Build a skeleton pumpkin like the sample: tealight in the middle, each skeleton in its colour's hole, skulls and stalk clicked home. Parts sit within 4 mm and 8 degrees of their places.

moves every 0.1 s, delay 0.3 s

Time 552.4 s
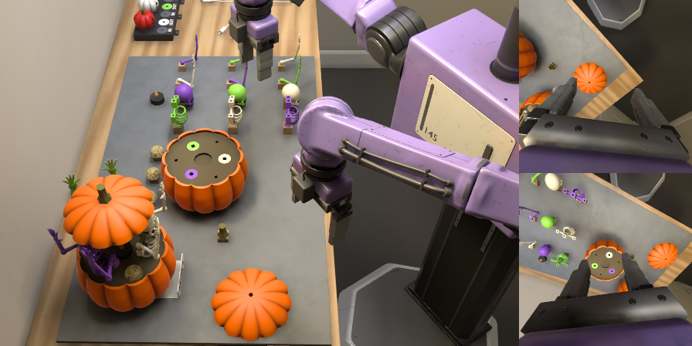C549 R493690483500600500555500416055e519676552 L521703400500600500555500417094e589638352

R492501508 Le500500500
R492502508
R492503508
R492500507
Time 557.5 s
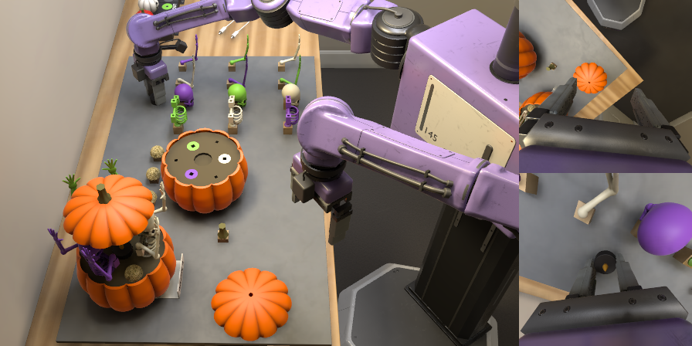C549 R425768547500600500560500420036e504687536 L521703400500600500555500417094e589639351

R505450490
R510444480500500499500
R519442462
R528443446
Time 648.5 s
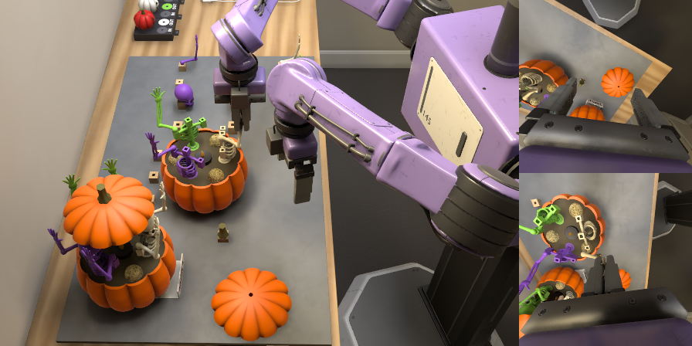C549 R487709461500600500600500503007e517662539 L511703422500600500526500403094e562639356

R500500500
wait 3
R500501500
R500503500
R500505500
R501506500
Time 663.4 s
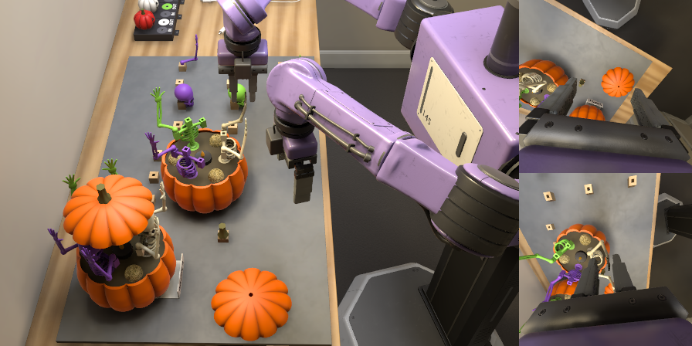C549 R487706481497600502600503503026e524671553 L511703422500600500526500403094e562639356

R516499539
R522502552500501500500
R527506562
R529512568
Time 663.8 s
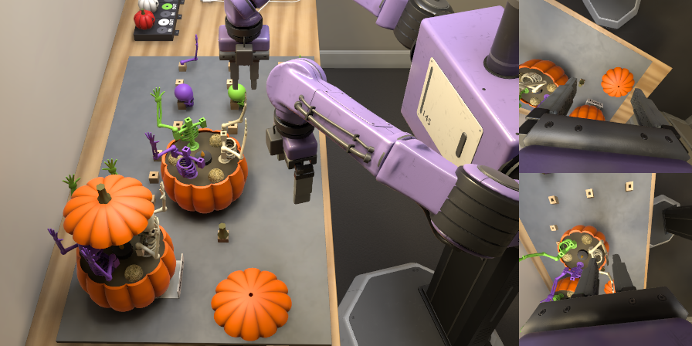C549 R488700482497600502600503504026e526669555 L511703422500600500526500403094e562639356

R531523570500501499500
R531534571
R531544571500502499500
R531549572
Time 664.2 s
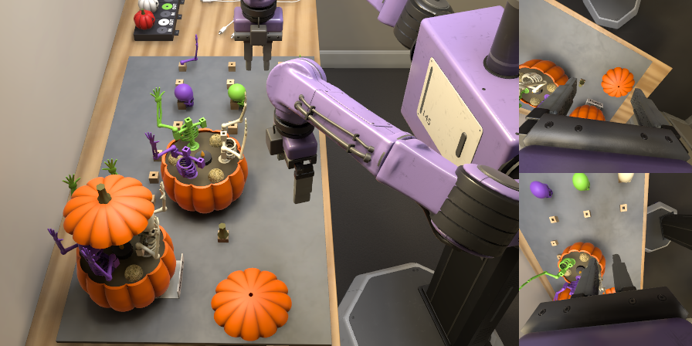C549 R496702501496600501600504503026e539673568 L511703422500600500526500403094e562639356

R532552572e591525515
R532552571501501500500
R531552570501501500500
R530550566501501500500
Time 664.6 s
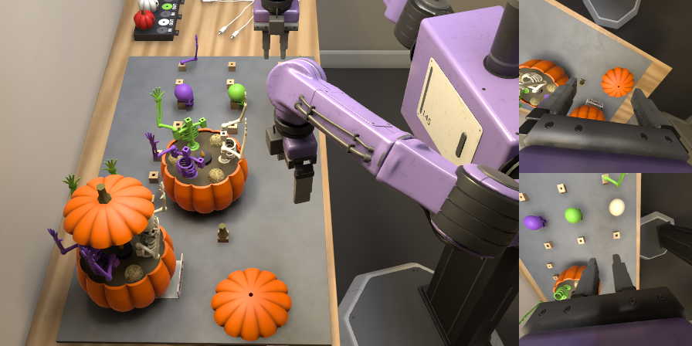C549 R505714523497600501600503501026e564682579 L511703422500600500526500403094e562639356

R526544558
R521536547501501500500
R514524532
R508514519
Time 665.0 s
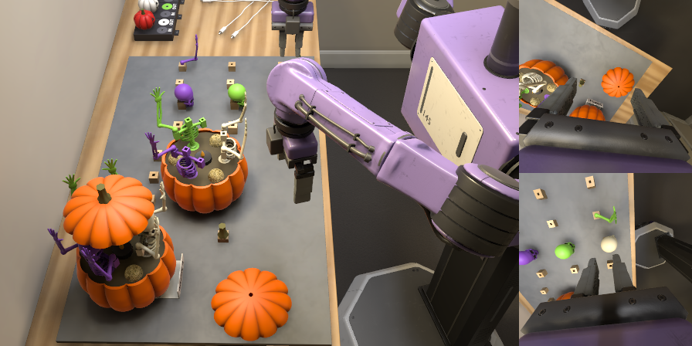C549 R514730545497600501600503500026e591690580 L511703422500600500526500403094e562639356

hold
R502503503
hold
hold
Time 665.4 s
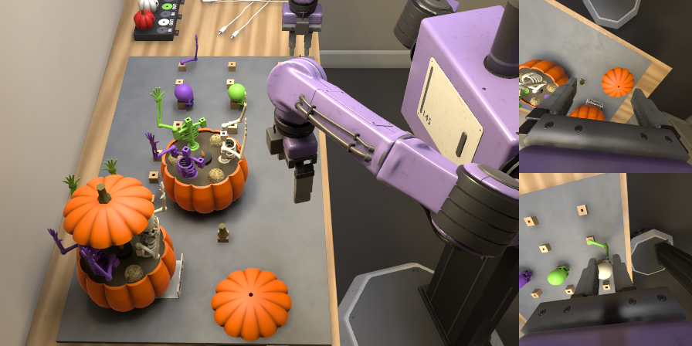C549 R520739557497600501600503499026e602696576 L511703422500600500526500403094e562639356

hold
R500502500
R500507499
R500517499
R500527499
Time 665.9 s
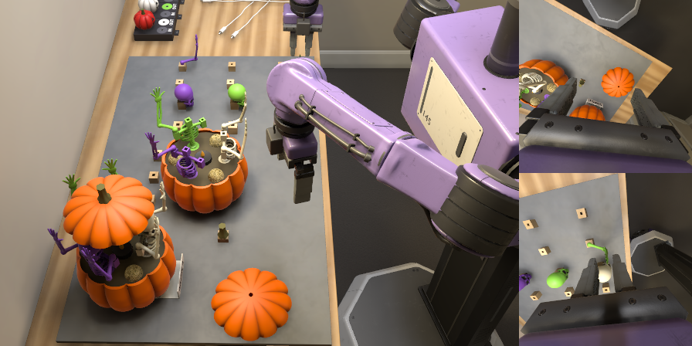C549 R520740558497600501600503499026e603696575 L511703422500600500526500403094e562639356

R501534500e503514495
R500535500e503515495
R500529500e501514495
R500520500500500500500e501508497
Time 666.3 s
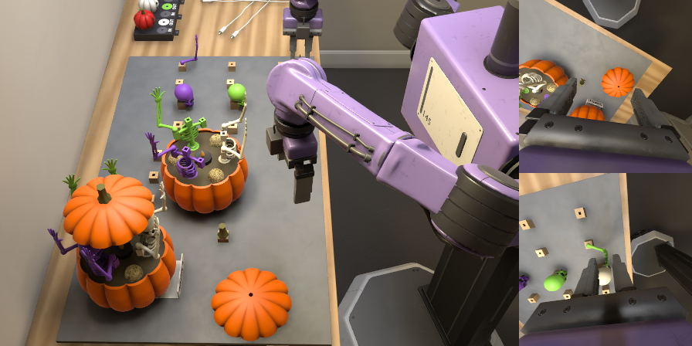C549 R520744558497600501600503499026e604697575 L511703422500600500526500403094e562639356

R501511500
hold
hold
R500500500500500500480
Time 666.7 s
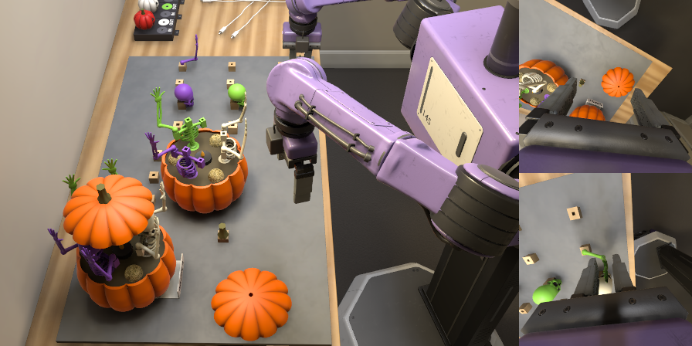C549 R520754558497600501600503499026e604701574 L511703422500600500526500403094e562639356

hold
hold
hold
hold
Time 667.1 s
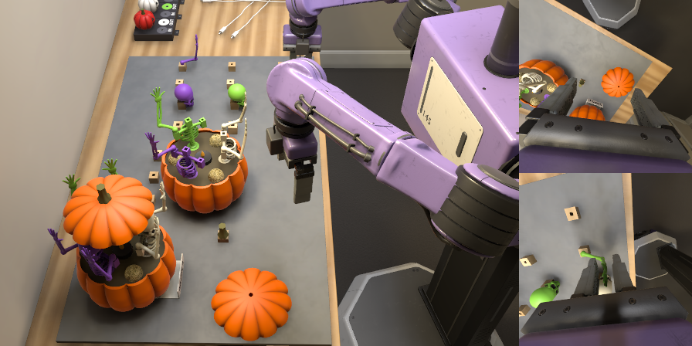C549 R521755558497600501600503499026e604702574 L511703422500600500526500403094e562639356

hold
R500497499
R500492499
R500481499
R500468499
R500457499
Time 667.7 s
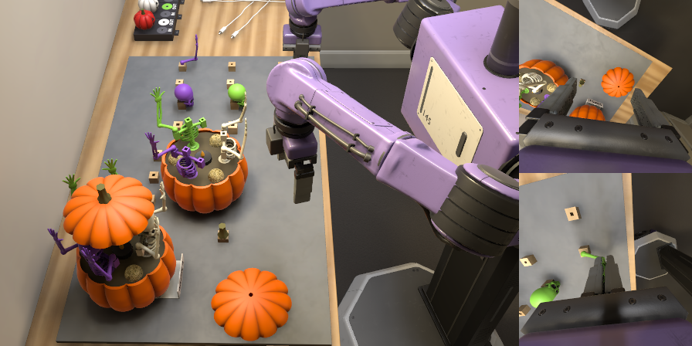C549 R520755558497600501600503499007e604702574 L511703422500600500526500403094e562639356

R498450498500498500500
R493447493500493500500
R485446485499486500500e472483511
R473445473499474500500
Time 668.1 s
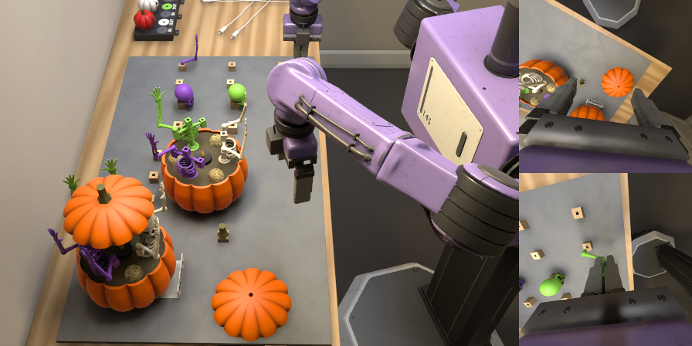C549 R520745558497600501600503499007e604699575 L511703422500600500526500403094e562639356

R462445461499463500500
R452447452499453500500
R447450445499447500500
R444460442499444500500
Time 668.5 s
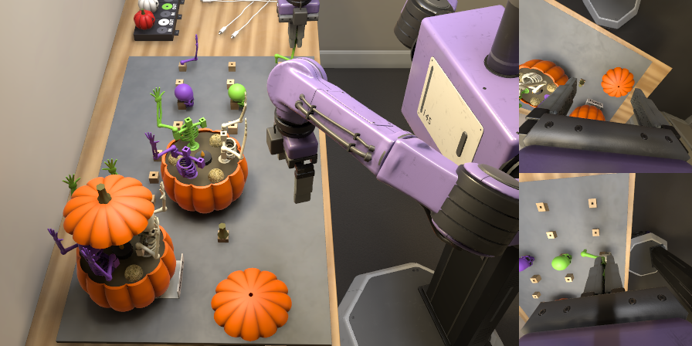C549 R516728553497600500599503516007e597693578 L511703422500600500526500403094e562639356

R444471441499443500500
R444483441499443500500
R444492441499443500500
R444498442500443500500
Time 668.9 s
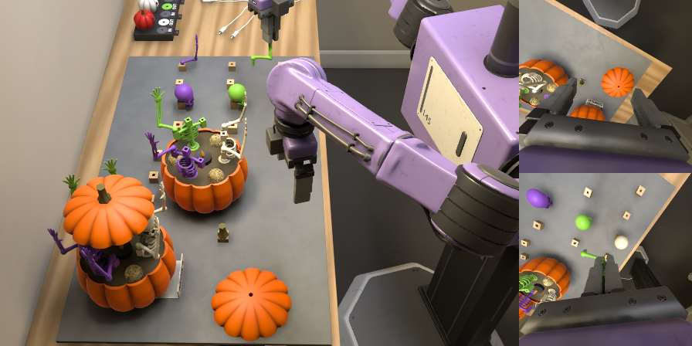C549 R499713537498600498575503566007e572685580 L511703422500600500526500403094e562639356

R443500442500444500500e433482460
R444501443500444501500e436488454
R445501444499445500500e441493450
R451502450499451501500e449499451
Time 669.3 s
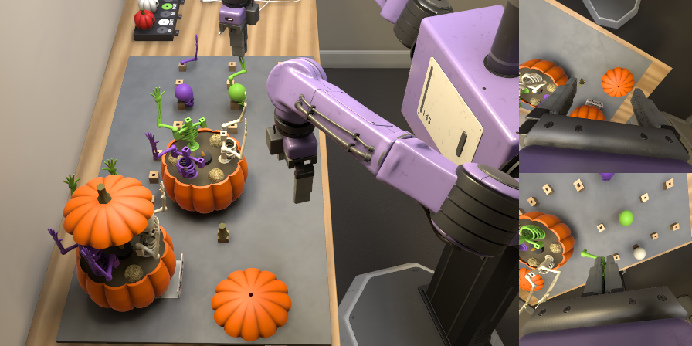C549 R482710519501600497523502597007e547676573 L511703422500600500526500403094e562639356

R459502458499458500500
R471502470499470501500
R482501482500481501500
R490501492
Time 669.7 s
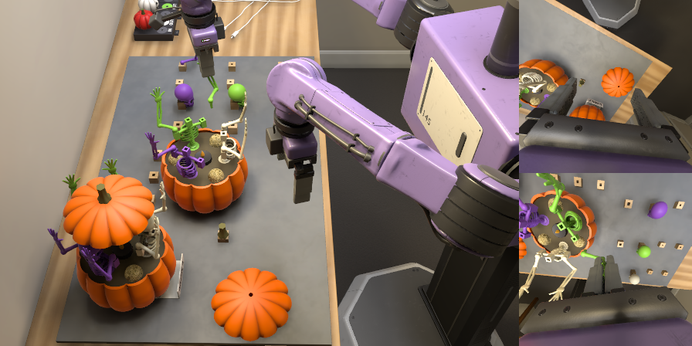C549 R467710503503600498472503596007e528673558 L511703422500600500526500403094e562639356

hold
hold
hold
hold
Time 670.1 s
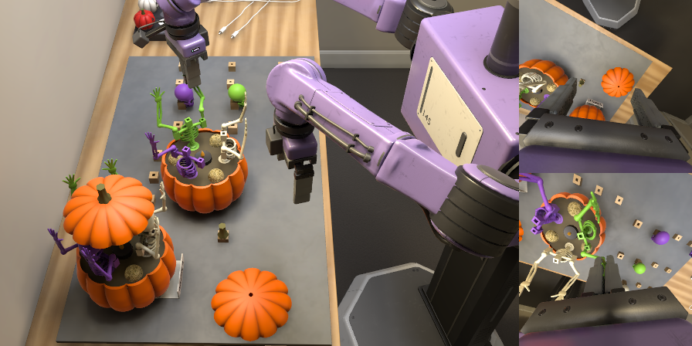C549 R459710495503600499447503585007e520673549 L511703422500600500526500403094e562639356

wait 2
R501502501
R501504501
R501506500
R500506500
R500506500
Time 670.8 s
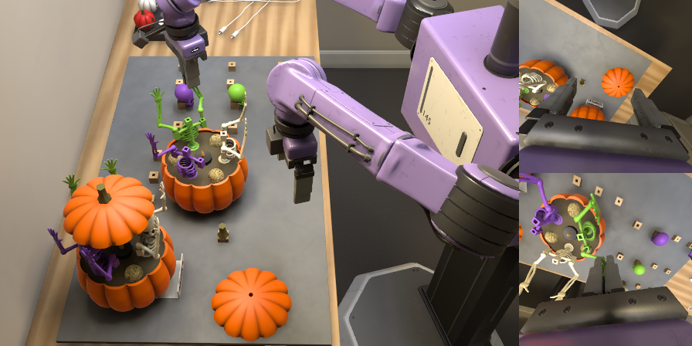C549 R459710495503600499447503585007e520673549 L511703422500600500526500403094e562639356

R500506500
R500507500
R500507500
R500507500
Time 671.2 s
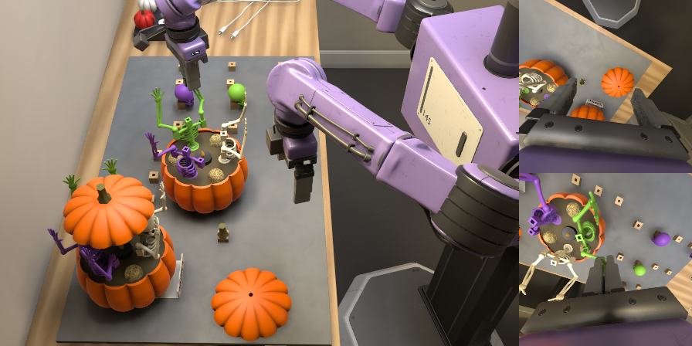C549 R459712495503600499447503585007e520674549 L511703422500600500526500403094e562639356

R500507500
R500507500
R501507500
R501505500
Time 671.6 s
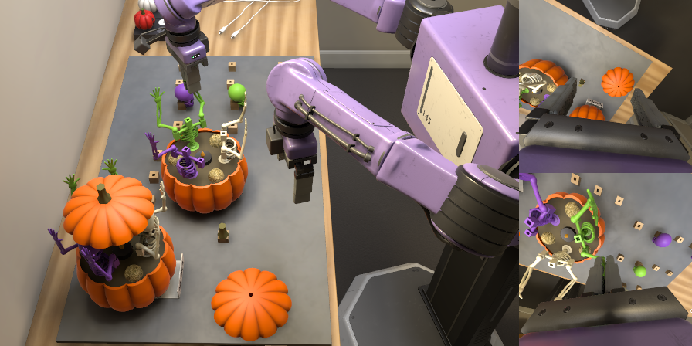C549 R459715495503600499447503585007e521675550 L511703422500600500526500403094e562639356

hold
R500499500
R499499500
hold
